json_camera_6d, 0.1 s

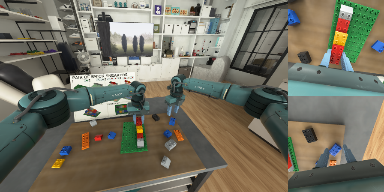R 178 101 603, -1 86 50, 89 -22 39, 44. L -29 145 550, 1 87 50, -99 6 -8, 31. Base. Camera 463, 0 -86 -50
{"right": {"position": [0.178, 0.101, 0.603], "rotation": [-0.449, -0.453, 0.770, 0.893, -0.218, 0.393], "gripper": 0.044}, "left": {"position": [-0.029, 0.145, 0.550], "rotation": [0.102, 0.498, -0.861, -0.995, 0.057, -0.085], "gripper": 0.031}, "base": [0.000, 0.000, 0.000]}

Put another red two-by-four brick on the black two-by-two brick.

{"right": {"position": [0.178, 0.101, 0.603], "rotation": [-0.449, -0.453, 0.770, 0.893, -0.218, 0.393], "gripper": 0.044}, "left": {"position": [-0.028, 0.156, 0.557], "rotation": [0.102, 0.496, -0.862, -0.995, 0.053, -0.087], "gripper": 0.001}, "base": [0.000, 0.000, 0.000]}
